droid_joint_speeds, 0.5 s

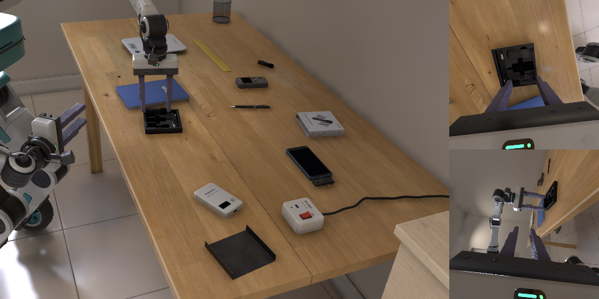R joints 65 56 -96 69 3 76 -30, 479 -178 136, 0 100 0, 0 0 -100, 31. L joints 92 14 -110 62 -79 74 -17, 570 99 37, 1 0 -100, -89 -45 -1, 65. Torso joints 283. Base. Camera 1112 -1184 817, -20 81 -55, 96 28 7

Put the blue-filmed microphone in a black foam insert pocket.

[0.00, 0.00, 0.00, 0.01, 0.00, 0.00, 0.00, 0.76, 0.02, 0.01, 0.00, 0.02, 0.00, 0.01, 0.01, 0.53, 0.000, 0.000, 0.000, 0.000]
